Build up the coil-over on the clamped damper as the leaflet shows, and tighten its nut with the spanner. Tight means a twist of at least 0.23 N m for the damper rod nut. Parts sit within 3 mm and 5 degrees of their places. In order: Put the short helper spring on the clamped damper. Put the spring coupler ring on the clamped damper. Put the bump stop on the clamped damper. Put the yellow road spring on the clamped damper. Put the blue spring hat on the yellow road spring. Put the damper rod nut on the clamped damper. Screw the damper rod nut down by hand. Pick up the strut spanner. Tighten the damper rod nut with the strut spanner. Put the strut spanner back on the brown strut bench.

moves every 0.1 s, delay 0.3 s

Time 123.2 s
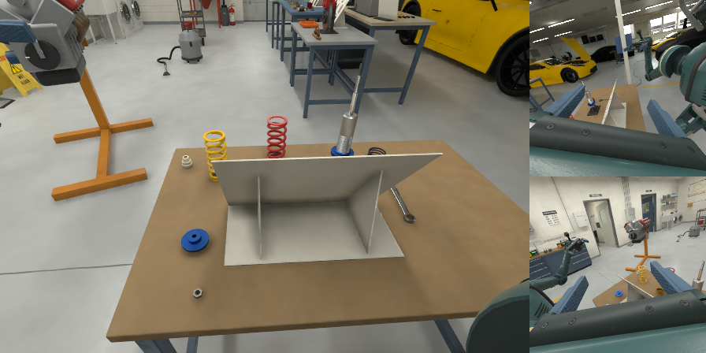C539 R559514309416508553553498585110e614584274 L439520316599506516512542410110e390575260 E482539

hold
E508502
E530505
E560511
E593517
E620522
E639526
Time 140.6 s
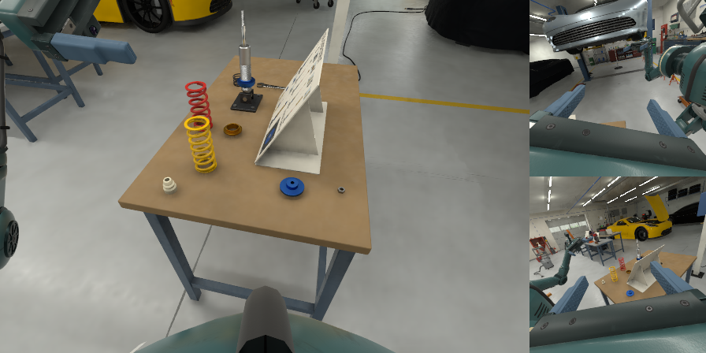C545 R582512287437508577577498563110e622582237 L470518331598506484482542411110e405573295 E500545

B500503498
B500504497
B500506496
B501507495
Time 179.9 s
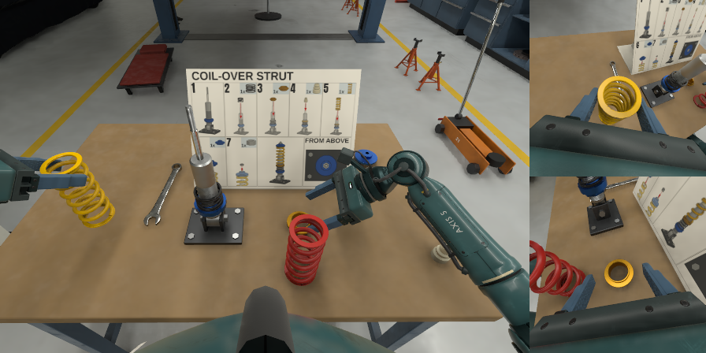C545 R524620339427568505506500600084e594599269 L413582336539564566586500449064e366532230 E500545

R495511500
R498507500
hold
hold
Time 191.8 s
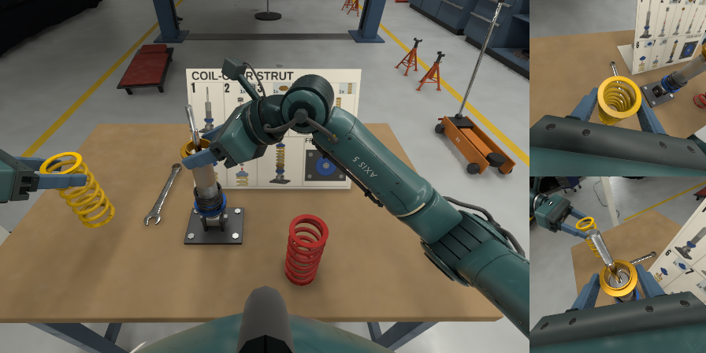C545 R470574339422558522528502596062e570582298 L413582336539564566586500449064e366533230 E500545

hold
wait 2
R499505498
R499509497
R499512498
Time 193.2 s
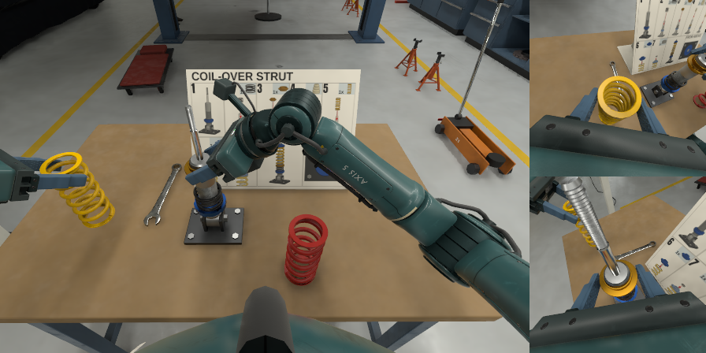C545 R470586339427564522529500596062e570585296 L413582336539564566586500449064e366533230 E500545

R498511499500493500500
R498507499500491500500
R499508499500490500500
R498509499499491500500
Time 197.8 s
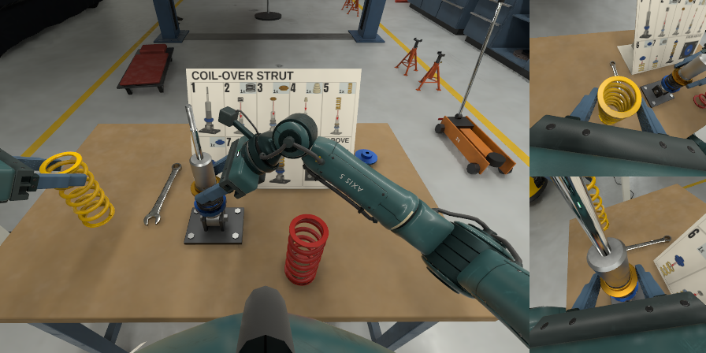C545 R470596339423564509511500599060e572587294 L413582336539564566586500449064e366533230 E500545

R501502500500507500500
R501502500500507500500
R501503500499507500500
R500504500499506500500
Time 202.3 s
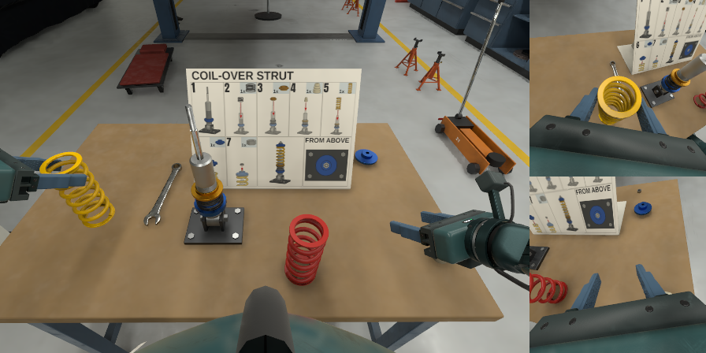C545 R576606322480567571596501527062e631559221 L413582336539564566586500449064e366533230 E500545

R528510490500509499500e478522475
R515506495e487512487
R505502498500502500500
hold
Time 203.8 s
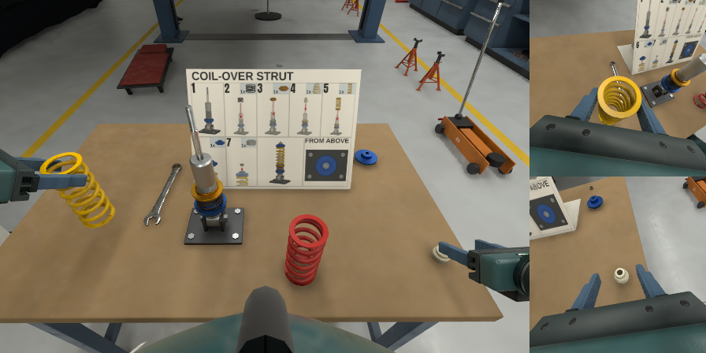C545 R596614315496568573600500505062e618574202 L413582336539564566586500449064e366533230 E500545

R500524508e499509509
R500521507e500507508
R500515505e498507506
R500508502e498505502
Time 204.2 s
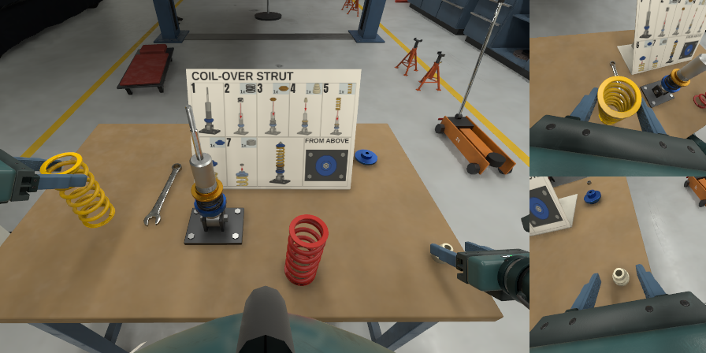C545 R596621318496568573600500505062e617578205 L413582336539564566586500449064e366533230 E500545

Re499502501
hold
R500500500500500500460
R500500500500500500460
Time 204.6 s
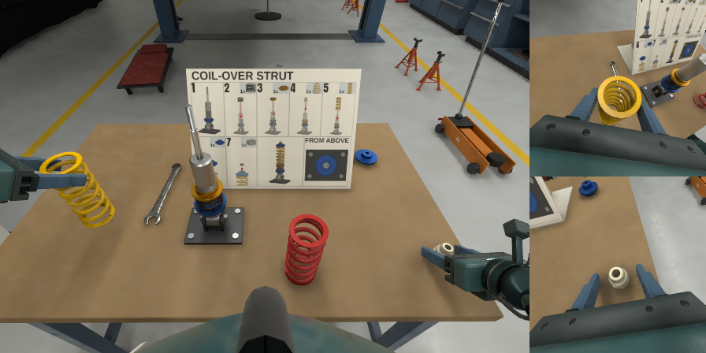C545 R596628320496568573600500505062e617581207 L413582336539564566586500449064e366533230 E500545

R500500500500500500460
R500500500500500500460
R500500500500500500460
R500500500500500500466
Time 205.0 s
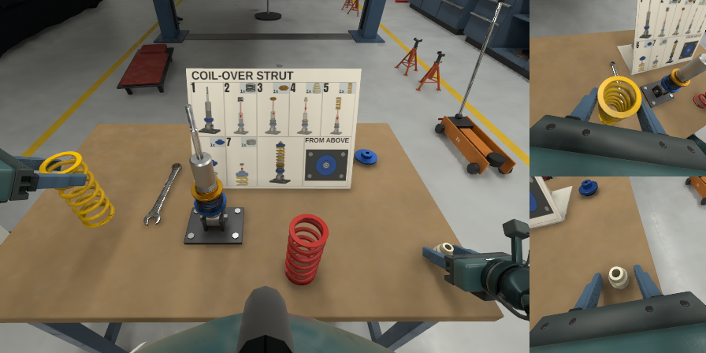C545 R596628320496568573600500505051e617581207 L413582336539564566586500449064e366533230 E500545

hold
hold
R498486500500499500500
R494472502500498500500
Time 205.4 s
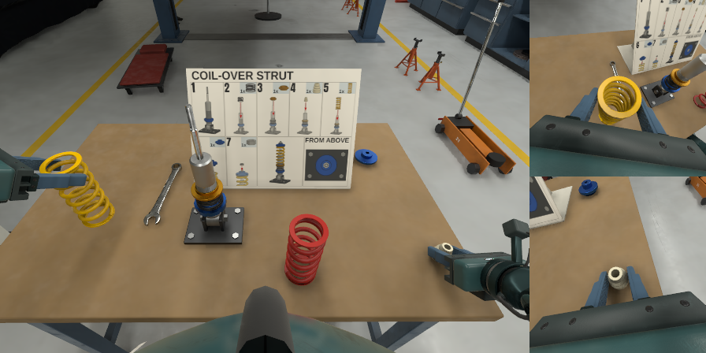C545 R595628320496568573600500505032e617581208 L413582336539564566586500449064e366533230 E500545

R482465507500495500500
R470464511500492500500e515490525
R460468514500490500500e516490535
R456472516500488501500
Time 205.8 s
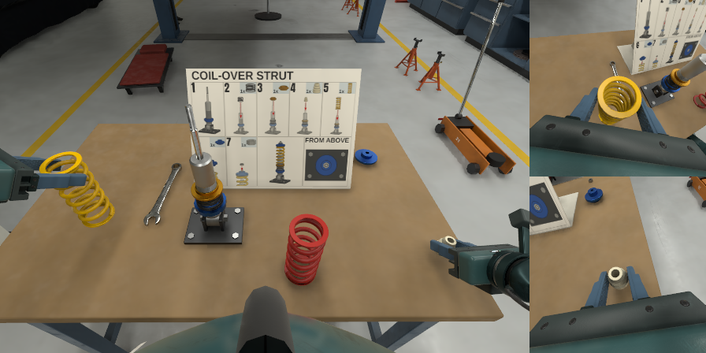C545 R593620321494568573600500508032e619579208 L413582336539564566586500449064e366533230 E500545

R456473516500488501500
R455473515500488500500
R455473515500488500500
R455472515500488500500
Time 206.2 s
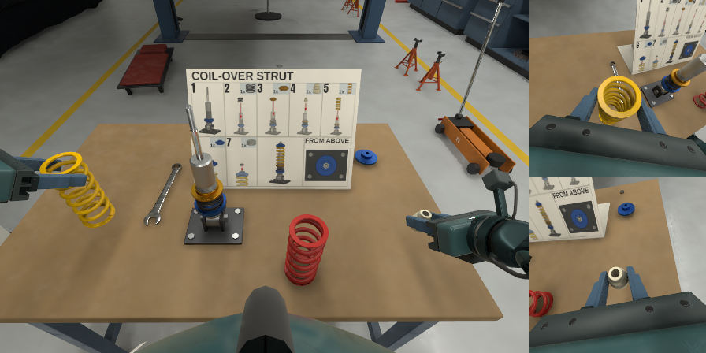C545 R576606328483568571597500523032e625575223 L413582336539564566586500449064e366533230 E500545

R454472514500487501500
R454471512501487501500
R454471510501488500500
R454471507500488500500
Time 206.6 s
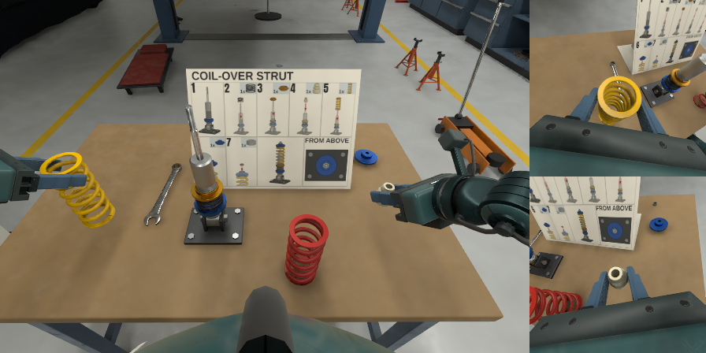C545 R556594334471569567592500540032e623579244 L413582336539564566586500449064e366533230 E500545

R454470505500488501500
R454470504500488501500
R455470502500488500500
R455470499500488500500
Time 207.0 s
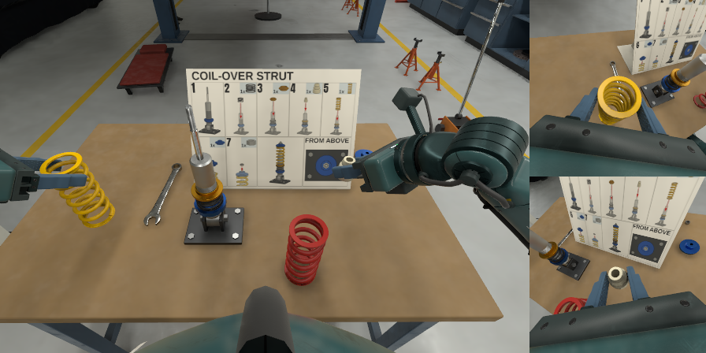C545 R533580339457568559581500559032e609584272 L413582336539564566586500449064e366533230 E500545

R454469496501488501500
R454469495501488501500
R456470494500488500500
R456469493500488500500
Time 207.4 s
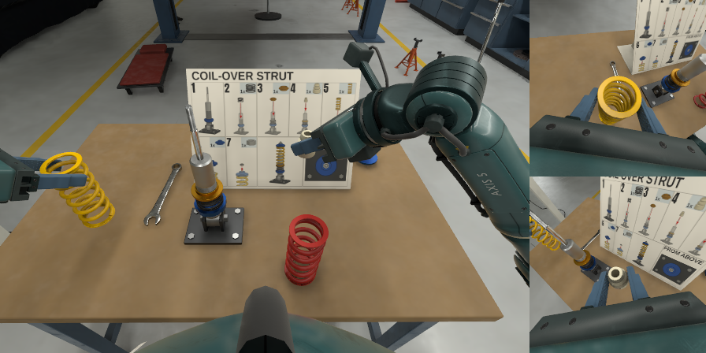C545 R515568339448569551570500571032e598581286 L413582336539564566586500449064e366533230 E500545

R456470493500488500500e461480524
R458471493500489501500
R467477494500491501500
R477483496501494501500
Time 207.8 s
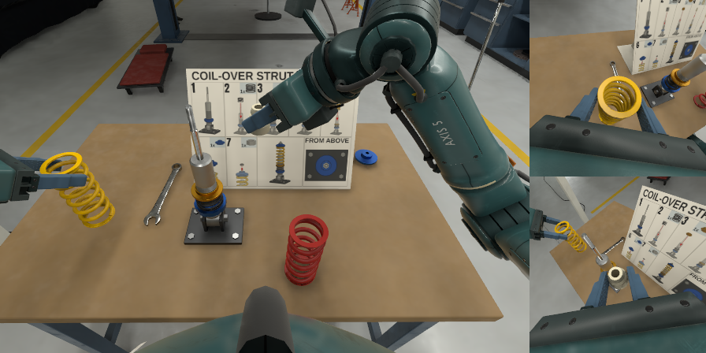C545 R495555336440568541556500583032e582572301 L413582336539564566586500449064e366533230 E500545

R488491497501497501500
R496497499500499500500
hold
hold
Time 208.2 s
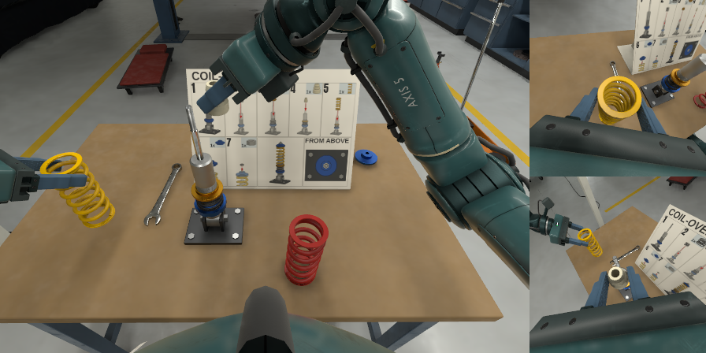C545 R482546334435568533545500589032e569564307 L413582336539564566586500449064e366533230 E500545

hold
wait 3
R493500503
R486500507
R482500508
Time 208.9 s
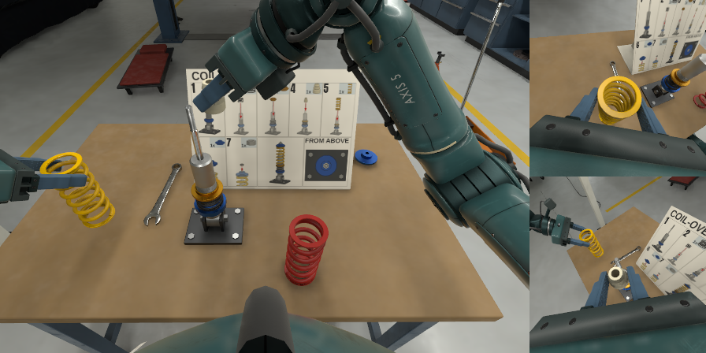C545 R481546334435568533545500589032e568563308 L413582336539564566586500449064e366533230 E500545

R481500508
R483501508
R487501506
R493503503
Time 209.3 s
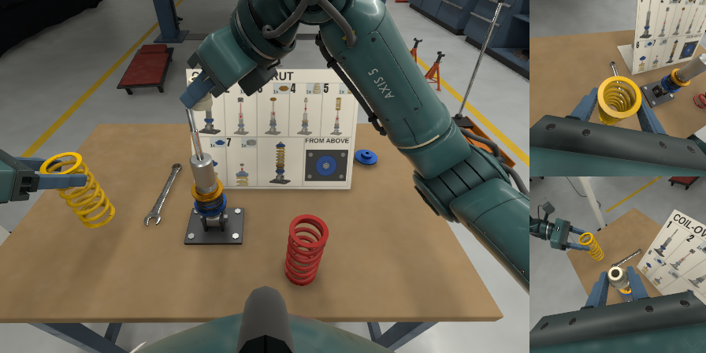C545 R475546337435569533545500589032e564562309 L413582336539564566586500449064e366533230 E500545

R498506501
R500507500
R501506500
R501504500
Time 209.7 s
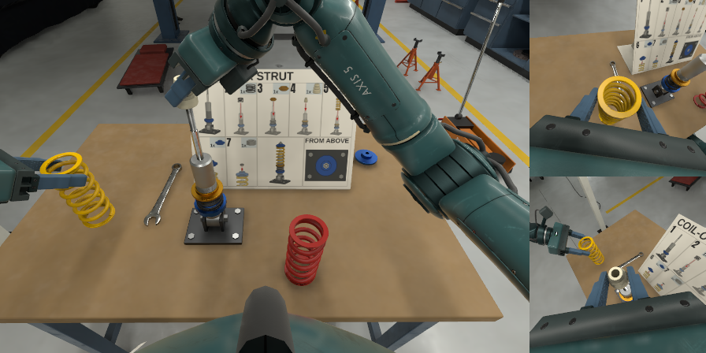C545 R470547340435568533545500589032e560561309 L413582336539564566586500449064e366533230 E500545

hold
R500500499
hold
hold
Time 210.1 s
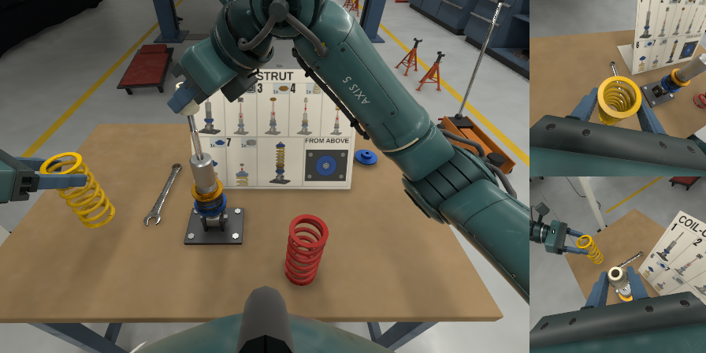C545 R470550340435568533545500589032e560563309 L413582336539564566586500449064e366533230 E500545

hold
R500513500
R500528500e505522492
R501538500
R500541499
R500535499
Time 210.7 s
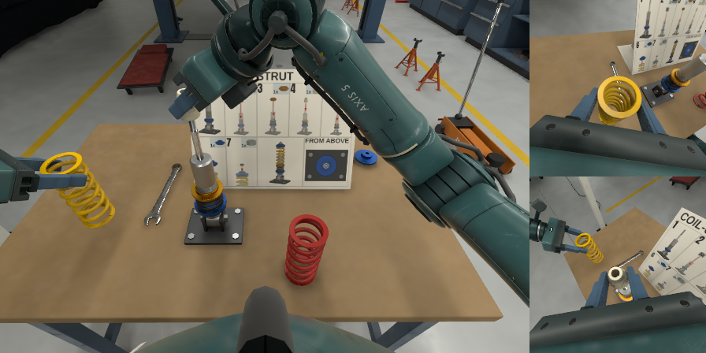C545 R470554340435568533545500589032e561564308 L413582336539564566586500449064e366533230 E500545

R500526499
R500518499
R500513500
R500506499
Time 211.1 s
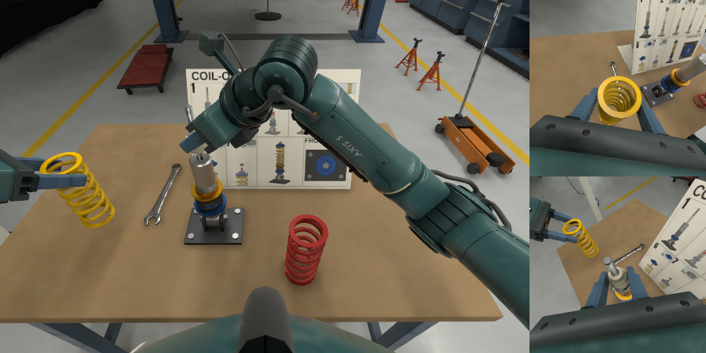C545 R470569340435568533545500589032e564575303 L413582336539564566586500449064e365533230 E500545

hold
hold
R499500500500500500518
hold
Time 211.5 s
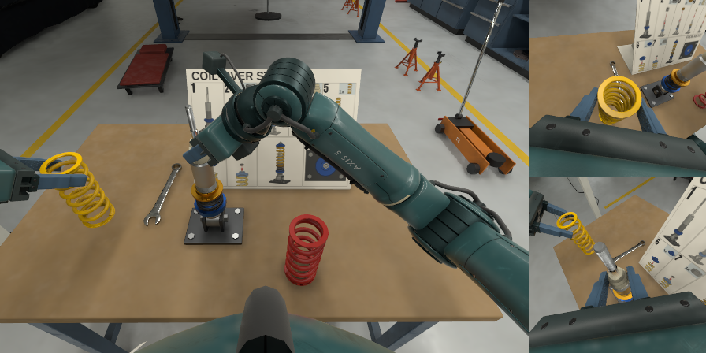C545 R470574339435568533545500589032e566578301 L413582336539564566586500449064e366533230 E500545

hold
hold
hold
hold
hold
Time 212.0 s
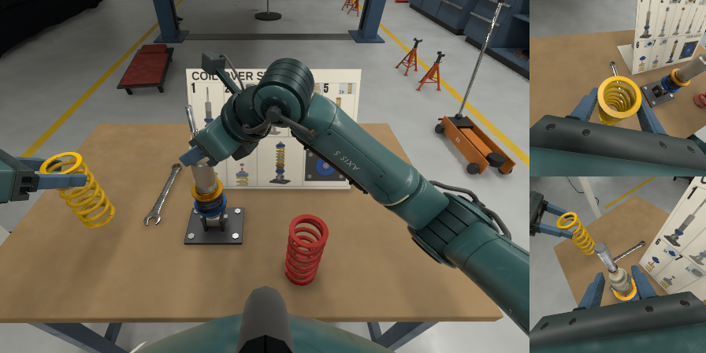C545 R470574340435568533545500589050e566578301 L413582336539564566586500449064e366533230 E500545

hold
R512497494 L507487500500501500500
R525494488 L515473500500503500500
R535493485 L522462501501504500500
R539496486500501500509 L526457501501504500500
R543504493500504500500e535510482 L527454502501505500500
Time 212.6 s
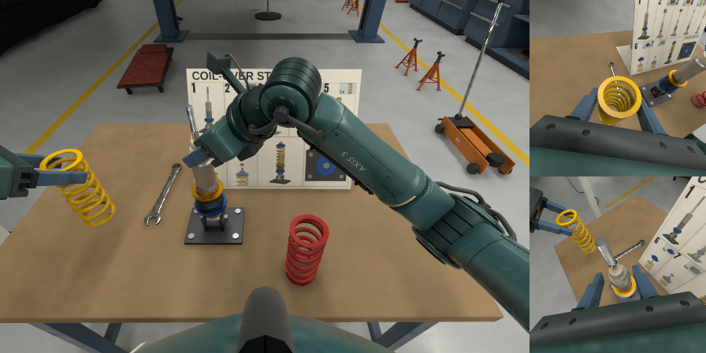C545 R474573338435568533545500589050e568578301 L415579336540565565585500448064e366533230 E500545

R546512501500506501500e537513476 L527453502501505499500
R547518508500508501500 L527453502501505499500
R546521511501508501500 L527453502501505500500
R546521512501508500500 L527453502501505500500
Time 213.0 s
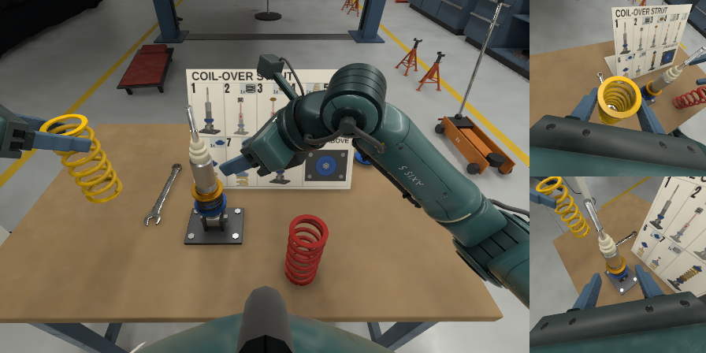C545 R494574334436567537550500587059e586582293 L428557336545565561581500441064e365537239 E500545

R546522512501509500500 L527453502501505499500
R546521511501509501500 L527454502501505499500e513496546
R547521511501509501500 L527454502501505499500e518491545
R547521512501509501500 L528455502501504499500e521486544
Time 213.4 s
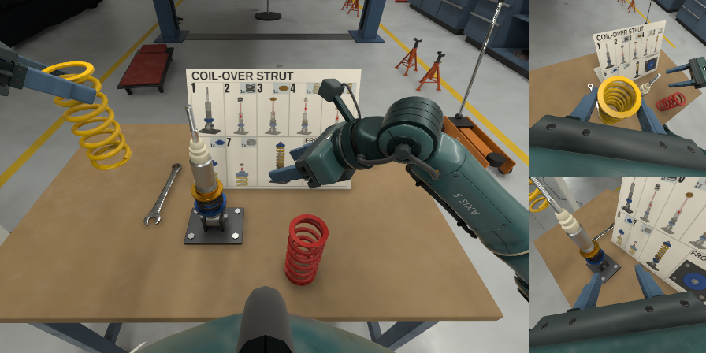C545 R512582338440566545559499580059e598585282 L438540337549565558576500435064e367541253 E500545

R546522512501509501500 L530458502501504499500e522482539
R546522512501510501500 L535468502501503500500
R546521514501510501500 L539481502501502500500
R545521518501510501500 L540492503
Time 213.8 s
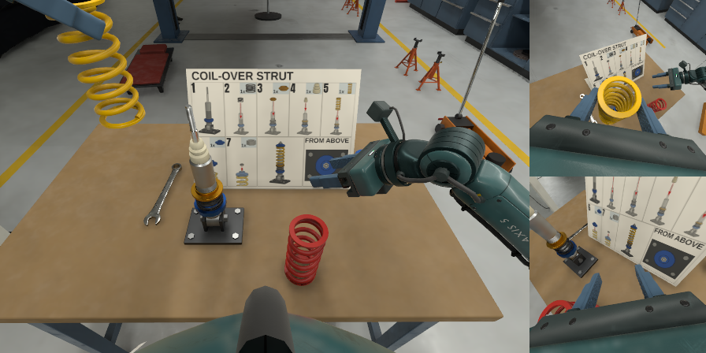C545 R535593344446564555571500570059e614584263 L452518337554565554571500430064e377535277 E500545

R543521522501510500500 L536501503
R541520527501510500500 L526512502
R538519531501510501500 L514522500
R533517536502511501500 L505528500
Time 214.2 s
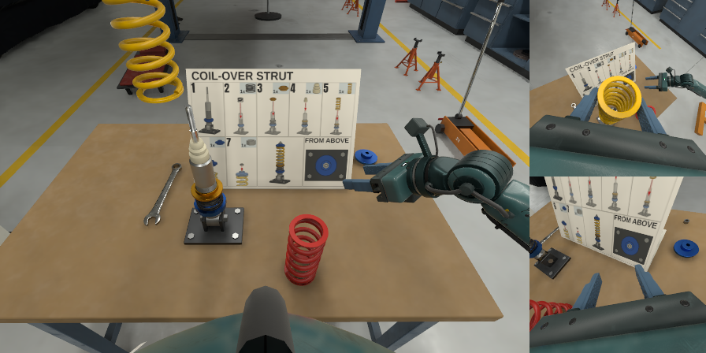C545 R553601350453563562580500560059e619582255 L467513338555564554570501428064e385530287 E500545

R529515541502511500500 L501530500
R525515545501511500500 L500535499
R520513547501511500500 L499539499
R515510548502510500500 L499535499
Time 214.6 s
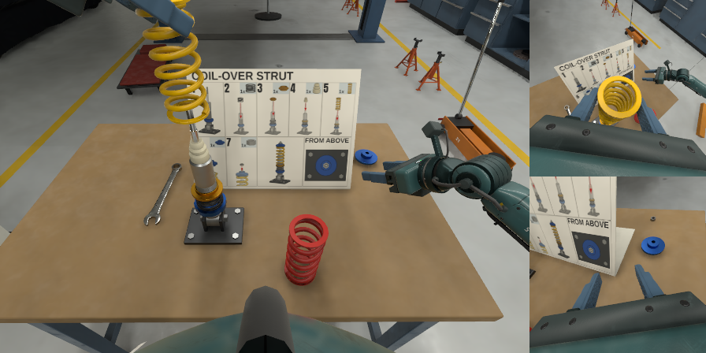C545 R569609365463561570588500547059e618583256 L473524339555564554570501428064e387534289 E500545

R511508546502509500500 L500529499
R507506538501507500500 L500525499
R503503528501505500500 L499525499
R501501515501503500500 L499529499
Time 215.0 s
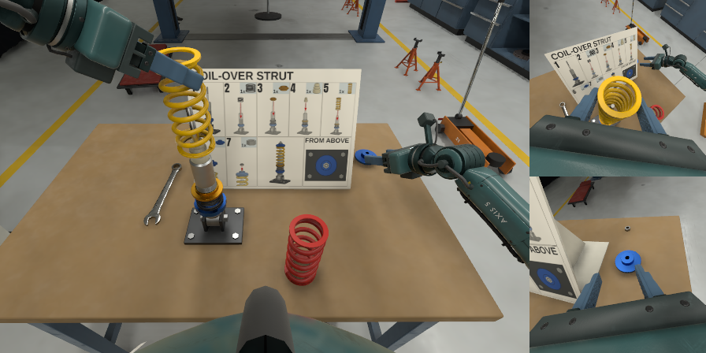C545 R577615385473560576594500533059e608587268 L473540339555564554570500428064e383542285 E500545

L500533499
L500530499e496509491
L500524499e497506493
L500513499e497503495
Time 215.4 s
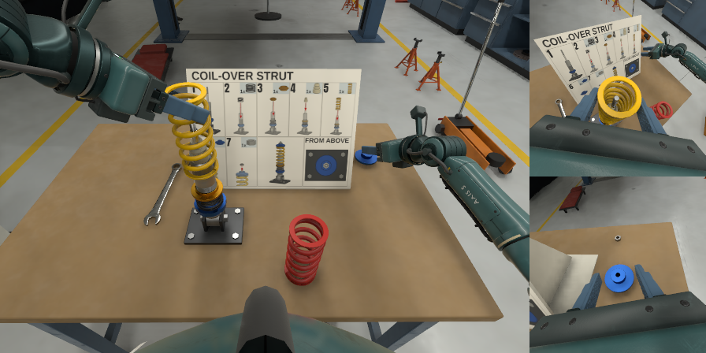C545 R579617395478559578596500527059e601587277 L473555339555564554570500428064e380549280 E500545

hold
hold
hold
hold
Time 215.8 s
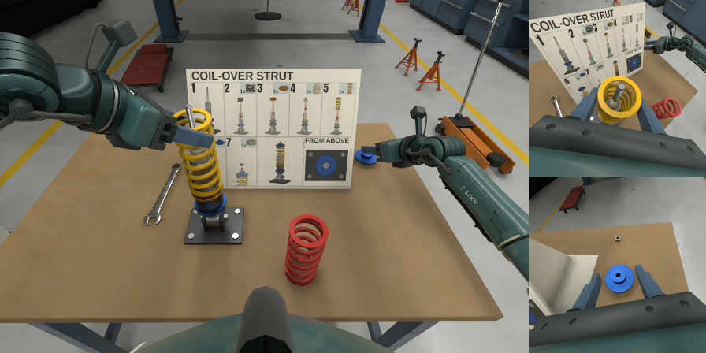C545 R579617395478559578596500527059e601587277 L473562339555564554570500428064e379551278 E500545

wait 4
L499499500
hold
hold
hold
L500502502499501500500
L501506503
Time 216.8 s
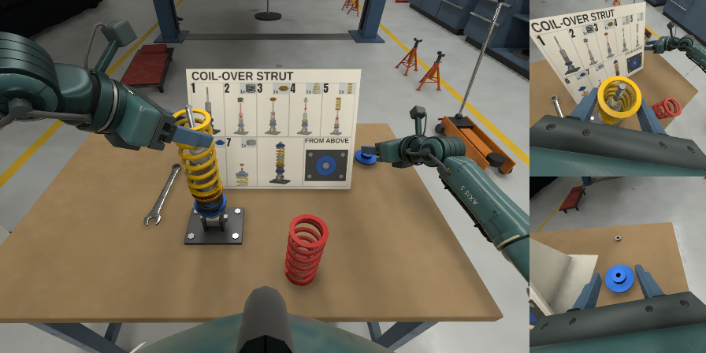C545 R579617395478559578596500527059e601587277 L473562339555564554570500428064e379551278 E500545

L501507502499504500500
L501505500500508500500
L500502499500512500500
L500500498500516500500
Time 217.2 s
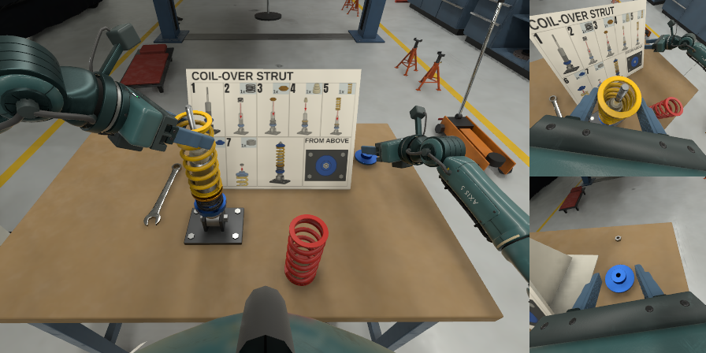C545 R579617395478559578596500527059e601587277 L473564340556565552568499427064e379552278 E500545

L500500499500518500500
L500501499500518500500
L501503498500517500500
L501504498500514500500
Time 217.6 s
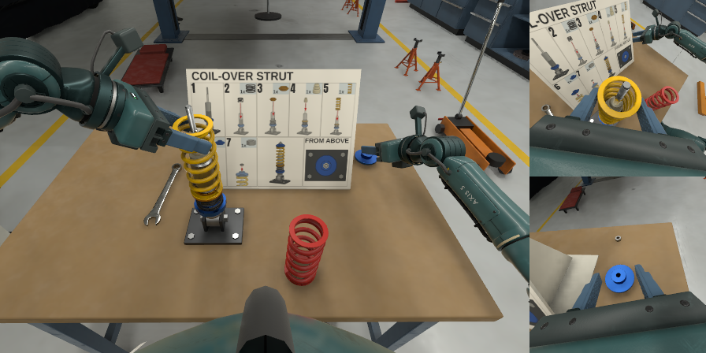C545 R579617395478559578596500527059e601587277 L473565340565565539552499415064e378553277 E500545

L500504499500508500500
hold
hold
hold
